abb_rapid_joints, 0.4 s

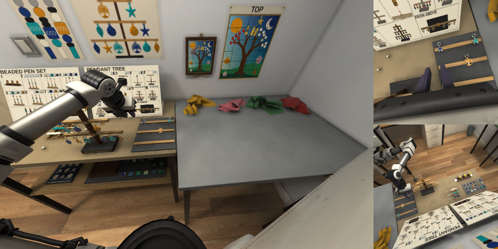R joints -63 105 75 110 86 73 -31, 781 -1 139, 47 -18 -87, -35 -94 0, 24. Torso joints 463. Base. Camera 246 -37 483, 68 -33 -66, -44 -90 0
MoveAbsJ [-63.0,105.1,74.6,110.3,85.6,72.7,-31.4], vmax, fine, tool0;
g_MoveTo 24.2;
Set_torso [463.4];
Set_base [0.0,0.0,0.0];

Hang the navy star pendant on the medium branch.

MoveAbsJ [-42.8,105.6,85.7,87.2,80.1,82.9,-25.0], vmax, fine, tool0;
Set_base [0.1,0.1,0.0];
